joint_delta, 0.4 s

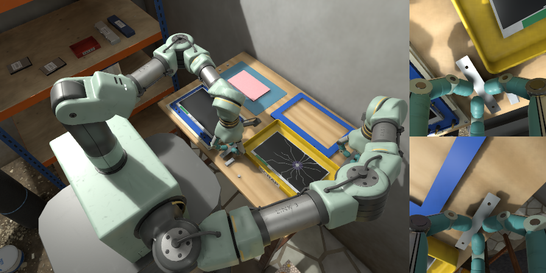R joints 97 27 -111 54 -102 95 -100, 644 -266 831, -1 1 -100, 11 -99 -1, 16, tips 0 -17 132, 13 8 131, -13 8 131. L joints 87 19 -90 121 -128 109 -19, 370 23 830, 0 -2 -100, 7 -100 2, 16, tips 0 18 132, 13 -7 131, -13 -8 131. Torso joints 258. Base. Camera 32 -373 1644, 30 49 -82, 79 -61 -8

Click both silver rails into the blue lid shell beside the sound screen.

R540512506594494518579485t500503499i498498498m502498498 L532532523517537514476484t500498499i497502498m503502499
